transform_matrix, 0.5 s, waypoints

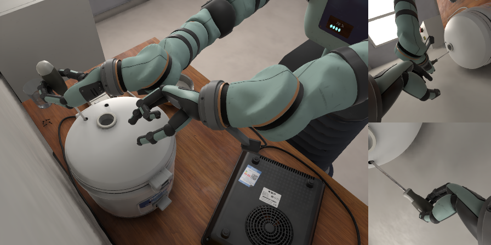R 773 -264 393, 27 -96 -11, 95 28 -13, 23, tips 12 19 105, 19 55 105, 5 55 105. L 724 -47 427, 85 -25 -47, 28 96 0, 15, tips 13 -20 104, 13 -59 105, 5 -37 62. Camera 834 185 778, -39 -45 -80, -76 65 1
right matrix: -0.156 0.950 0.269 0.773 0.068 0.282 -0.957 -0.264 -0.985 -0.131 -0.109 0.393; gripper: 0.023; thumb: 0.012 0.019 0.105; index: 0.019 0.055 0.105; middle: 0.005 0.055 0.105
left matrix: -0.449 0.282 0.848 0.724 0.132 0.960 -0.249 -0.047 -0.884 0.000 -0.468 0.427; gripper: 0.015; thumb: 0.013 -0.020 0.104; index: 0.013 -0.059 0.105; middle: 0.005 -0.037 0.062

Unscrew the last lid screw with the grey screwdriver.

right matrix: -0.157 0.950 0.269 0.773 0.068 0.282 -0.957 -0.263 -0.985 -0.132 -0.109 0.392; gripper: 0.008; thumb: 0.015 0.037 0.100; index: 0.019 0.045 0.103; middle: 0.004 0.049 0.103
left matrix: -0.450 0.282 0.848 0.724 0.132 0.959 -0.249 -0.046 -0.883 0.000 -0.469 0.427; index: 0.012 -0.059 0.105; middle: 0.005 -0.037 0.063
